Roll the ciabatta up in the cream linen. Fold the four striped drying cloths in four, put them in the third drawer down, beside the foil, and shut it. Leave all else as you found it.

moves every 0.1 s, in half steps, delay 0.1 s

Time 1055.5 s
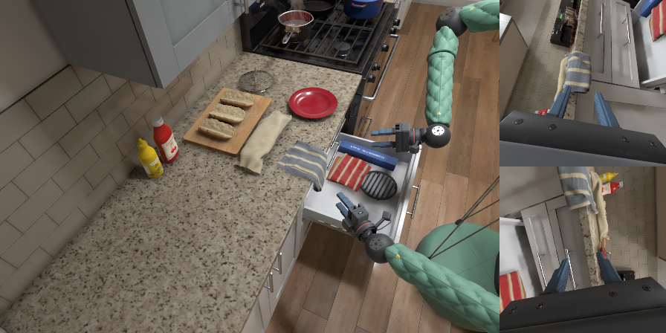C549 R590725468405523522477403505051e682665564 L549732407466511593505599489044e654682276

R464492468501494504500e470500469 L469494484504510501500
R484492484501496503500 L485494493502506501500
hold
hold
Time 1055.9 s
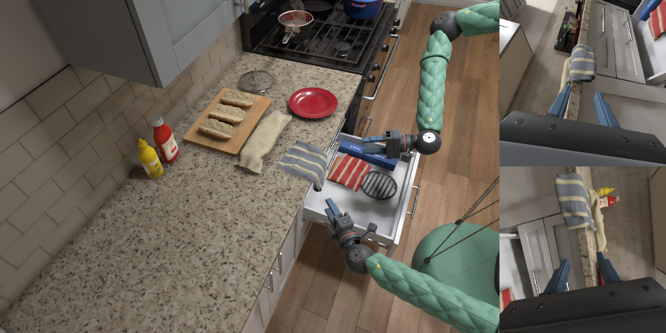C549 R583724462404521519480402504051e678665561 L543732404473508596503600492044e650681278

R504498501
hold
hold
R504498501
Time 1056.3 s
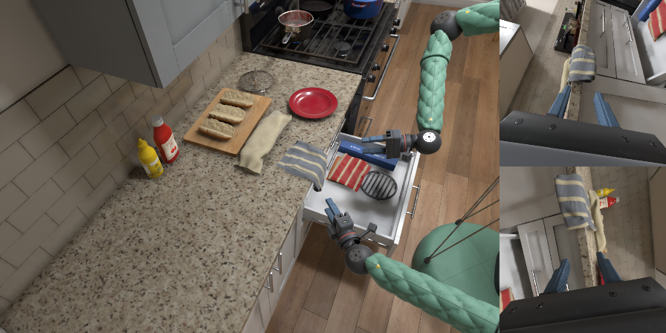C549 R583724462404521518480402504051e678665561 L543732404472508596503600492044e650681278

R503498503 L503496503
hold
hold
hold
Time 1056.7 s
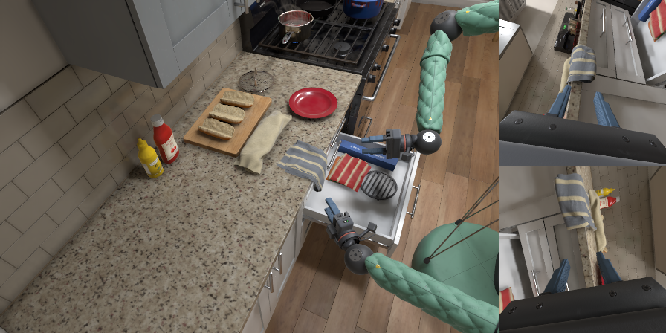C549 R583724463404521518480402504051e678665561 L543732405472509596503600492044e650681278

L502498501499500502514
L502498501498500506500
L499498502498502512500
L499498504497506522500
L498500506495508528500
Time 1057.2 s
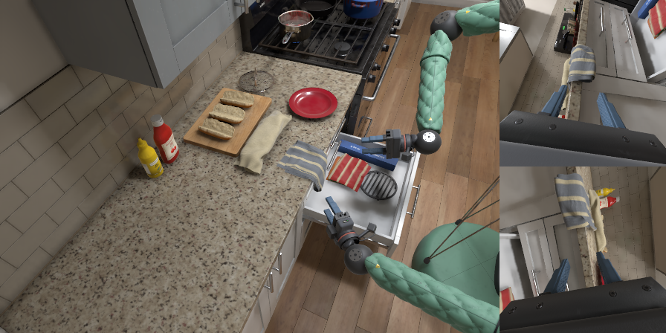C549 R583724463404521518480402504051e678665561 L542732405473508596496600491058e651684279

L496500507495508528500
L494498506497508528500
L494498506497506528500
L494500504496506526500
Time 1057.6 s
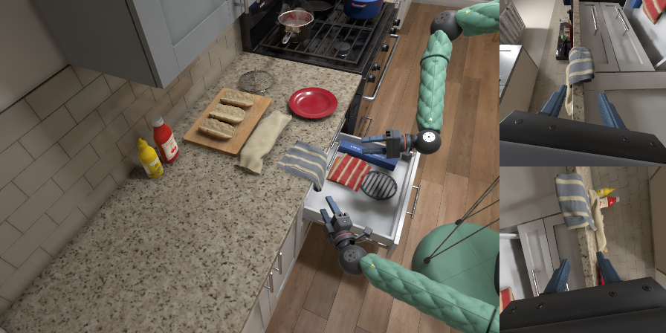C549 R583724463404521518480402504051e678665561 L541733406478505597474596489058e651688284

L496500505496506524500
L496500507496506524500
L494500506496506524500
L494498506496506524500
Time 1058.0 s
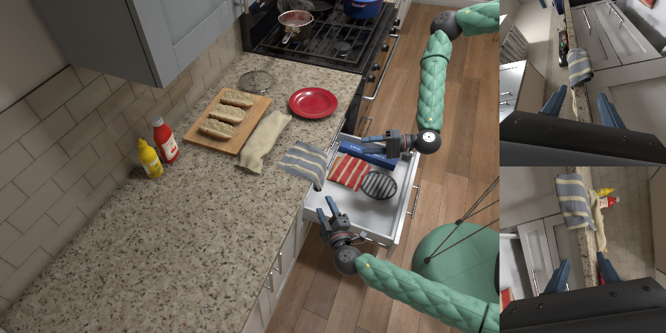C549 R583724463404521518480402504051e678665561 L539734407481504598456589488058e650692288

L494500504497506522500
L494500504497506522500
L494498506497504522500
L496500507496504520500
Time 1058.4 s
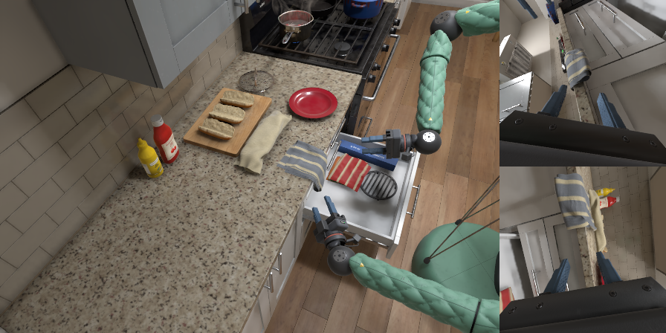C549 R583724463404521518480402504051e678665561 L537734408485503599441580489058e649694292

L496500507498504520500
L496500507498504520500
L496500507498504520500
L496498507500504519500
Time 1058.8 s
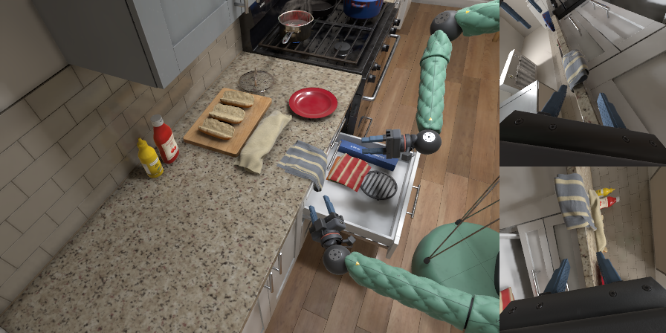C549 R583724463404521518480402504051e678665561 L536735410488503599429570489058e648697295

L497498510501504517500
L497498510499504516500
L497498510499502516500
L497498510500502515500
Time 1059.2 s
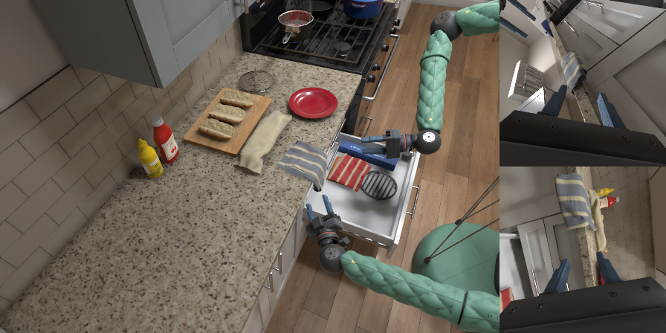C549 R583724463404521518480402504051e678665561 L534736412490501600420560491058e647699299

L499498510500502515500
L499498510500502515500
L499500510500502515500
L497498510500504515500
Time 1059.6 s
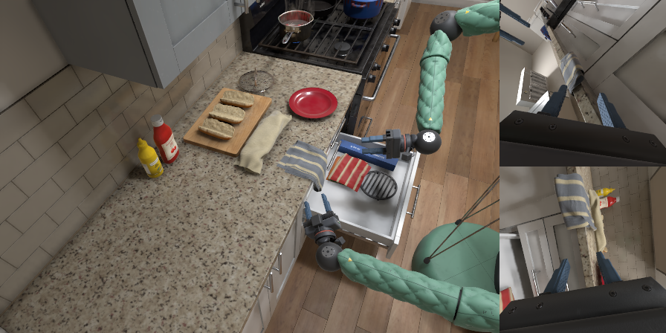C549 R583724463404521518480402504051e678665561 L533736414492500600414551493058e646701303

L496498511500504513500
L499498510500502513500
L502498507
hold
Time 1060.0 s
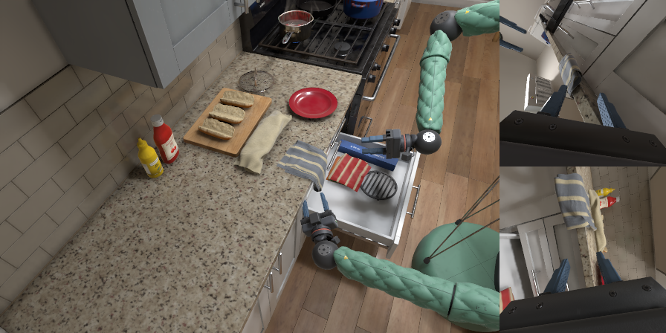C549 R583724463404521518480402504051e678665561 L532737416494500600410542495058e645702306

hold
L503496499
hold
R504498501
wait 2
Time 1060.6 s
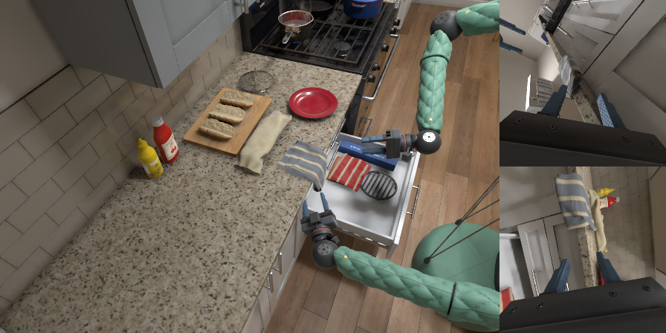C549 R583724463404521518480402504051e678665561 L532737416494500600410542494058e645702306

hold
L504494501
L504494506
L505496510
L506496513
L506496513
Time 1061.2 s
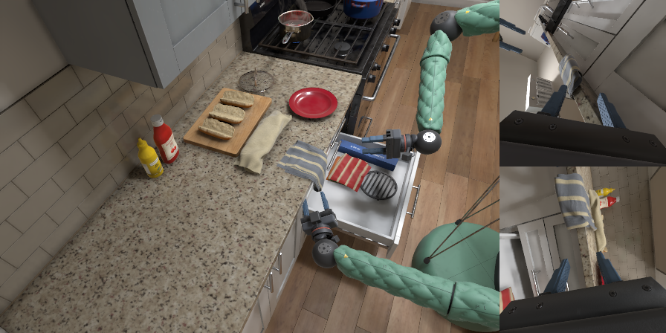C549 R583724463404521518480402504051e678665561 L533736417494500600410542495058e645703306

L505496512
L505496510
L507496511
L507496511
